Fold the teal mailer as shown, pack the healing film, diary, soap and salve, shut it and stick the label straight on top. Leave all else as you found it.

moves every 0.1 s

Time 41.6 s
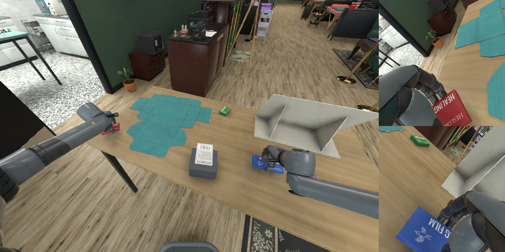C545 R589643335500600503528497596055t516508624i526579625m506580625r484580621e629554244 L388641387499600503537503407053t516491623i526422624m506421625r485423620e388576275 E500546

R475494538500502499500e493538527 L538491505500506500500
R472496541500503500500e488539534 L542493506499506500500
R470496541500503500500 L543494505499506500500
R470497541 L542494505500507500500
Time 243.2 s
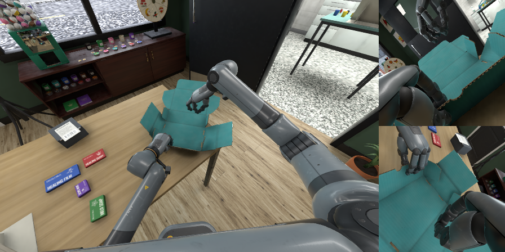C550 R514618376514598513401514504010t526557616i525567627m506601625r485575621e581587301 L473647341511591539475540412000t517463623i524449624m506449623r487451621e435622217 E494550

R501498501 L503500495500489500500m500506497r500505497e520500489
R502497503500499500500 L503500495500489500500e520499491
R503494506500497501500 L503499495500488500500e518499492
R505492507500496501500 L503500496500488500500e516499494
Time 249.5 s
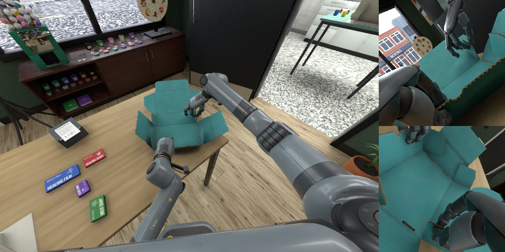C550 R510640390509598515401511487019t526550621i525563623m506607625r485575621e564585308 L475647336497591540507540409000t517462623i524448624m506449624r487451621e448621212 E494550

hold
Lt502478490i499511495m500504498r500505497
Lt501492497i500504498m500501499r500502499
R500501500 Lt500501500i500500499m500499500r500499500
Lt500501500i500499500m500499500r500499500
Lt500501500i500498500m500498500r500498500
Lt500502500i500498500m500497500r500498500
Lt500505500i501493500m500493500r499493500
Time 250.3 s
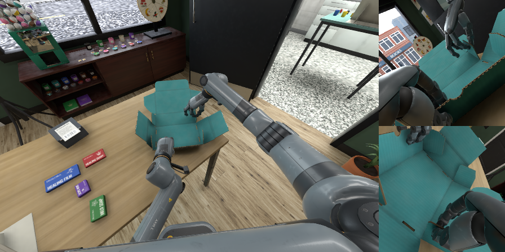C550 R510640390508598515401510487019t526550621i525563623m506607625r485575621e564585308 L475647336497591540507540409004t517466623i524445624m506445624r487447621e448621212 E494550

Lt500511500i501488500m500488500r499487500
Lt500515500i502483500m500484500r498483500
Lt500517501i502482501m500481501r498482501
Lt500517501i502482501m500482501r498482501
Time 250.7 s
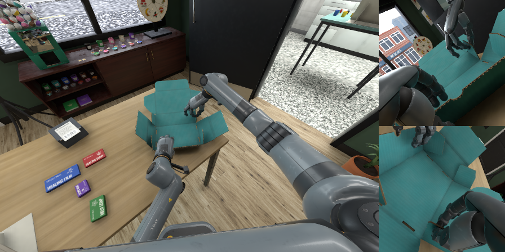C550 R510640390508598515401510487019t526550621i525563623m506607625r485575621e564585308 L475647336497591540507540409042t517483624i526425625m506425625r485427621e448621212 E494550

Lt500518500i502483500m500483500r498480500
Lt500518500i502483500m500483500r498481500
Lt500516500i502483500m500482500r499484499
Lt500515498i502484499m500482500r498483500
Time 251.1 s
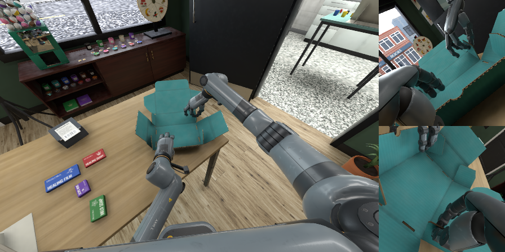C550 R510640390508598515401510487019t526550621i525563623m506607625r485575621e564585308 L475647336497591540507540409088t517506624i528401625m506402625r483403621e448621212 E494550

Li501490498
hold
Lr500498500
hold
R501502500
R501503500
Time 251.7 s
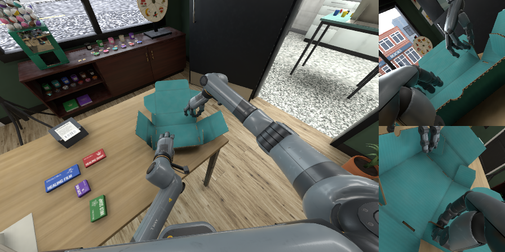C550 R510640390508598515401510487019t526550621i525563623m506607625r485575621e564585308 L475647336497591540507541409096t517513622i529394623m506393625r482393621e448621212 E494550

R500504501 L500499500e496501501
R500505500 L500498499e491501503
R500505499 L500494497e485501503
R501506498 L500489495e481500504
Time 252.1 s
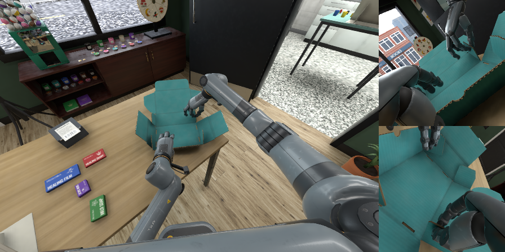C550 R510640389508598515401510487019t526550621i525564623m506607625r485575621e564585308 L475645335497591541507541409096t517513622i529394623m506393625r482393621e444621213 E494550

R501506496 L500482493e476500506
R501507494500501499500 L499476491e479499504
R500508493500501498500 L494470490e487499500
R500509492500501498500 L489466490
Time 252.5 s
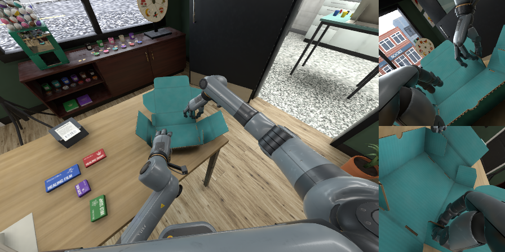C550 R510641387509598516401511488018t526551620i525564623m506607625r485575621e566587307 L474633331497591541507541409096t517513622i529394623m506393625r482393621e436621214 E494550

R501509491500502498500 L483465491500500499500
R501510491500502498500 L476466492501500498500
R500511491 L466475492502501495500
R500511490500502498500 L458485492503501493500
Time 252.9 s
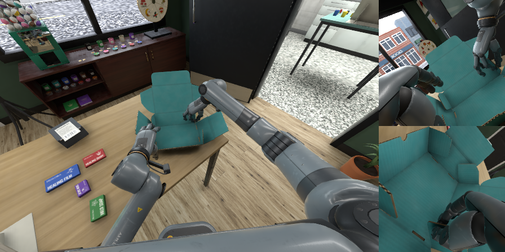C550 R509643383511598516401513490018t527551620i525564623m506607625r485575621e569590304 L461620327503590543508543410096t517513622i529394623m506393625r482393621e430619209 E494550

R499511490 L451495494505502491500e463478469
R499511491500502498500 L449502496506502489500e459472467
R499511491499502498500 L450509500507503488500
R499512491499501498500 L452515505507505488500
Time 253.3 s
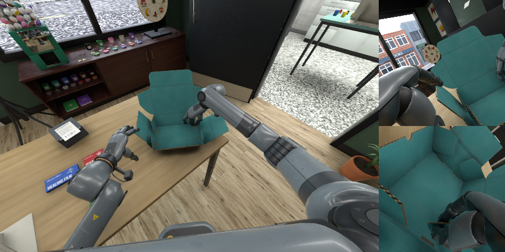C550 R509647379514598515401515493018t527551620i525564623m506607625r485575621e571593301 L440621326520584551512550414096t517513622i529394623m506393625r482393621e415608196 E494550

R499512492500501498500 L458518508506505490500
R498513493500501498500 L466516508505504491500
R499514495 L477511505503502494500
R500514497 L488506502502500497500
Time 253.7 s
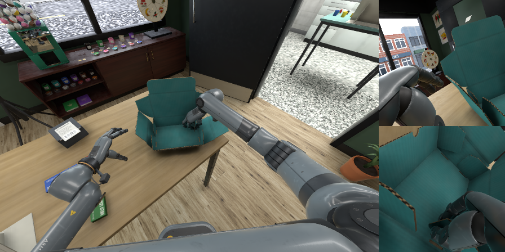C550 R509652376516598515402517495018t528551620i525564623m506607625r485575621e572595299 L428626328532577555513554417096t517513622i529394623m506393625r482393621e404600194 E494550

R500512498 L496502501
R501511499t497503497
Rt494500497m500500499
Rt491498498
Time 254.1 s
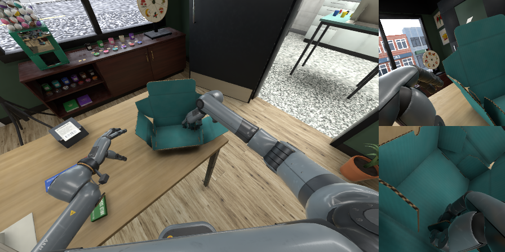C550 R508653376514598516401515495022t526544621i525558622m506606624r485575621e571596299 L427627328532577556514554417096t517513622i529394623m506393625r482393621e405600194 E494550

R501510500499500498500t490505496
Rt494514493m500501501
Rt501524489m500499502
hold
